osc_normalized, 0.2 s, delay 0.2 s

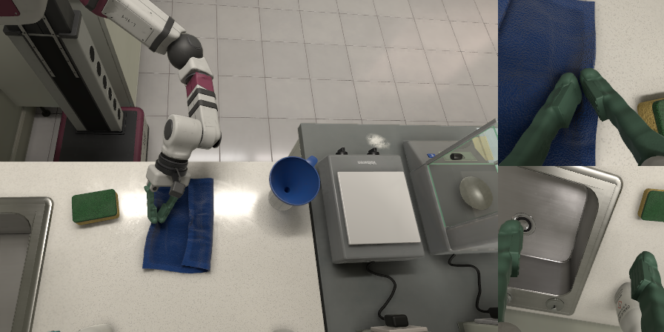R 525 52 255, 0 0 -100, 0 100 0, 100. L 530 382 36, 70 -29 -65, 17 -82 54, 2. Camera 717 487 796, -38 14 -92, 5 99 13

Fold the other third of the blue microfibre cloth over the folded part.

[0.000, 0.000, 0.000, 0.000, 0.000, 0.000, -1.00, 0.001, 0.032, 0.016, -0.207, 0.044, 0.071, 0.99]
